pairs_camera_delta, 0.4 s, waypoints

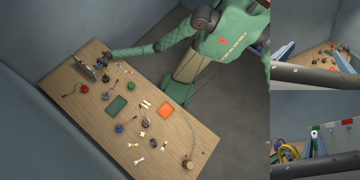R -347 -198 1473, -41 70 -58, -89 -45 10, 13. L 713 337 838, -100 -2 0, 2 -90 43, 110. Camera 2239, 8 -37 -93

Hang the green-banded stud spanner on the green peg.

R: position x=-12 y=+14 z=-4 rotation rx=+0.2 ry=+0.1 rz=+0.1 grip=-13 | L: position x=+0 y=+0 z=+0 rotation rx=+0.0 ry=-0.1 rz=+0.0
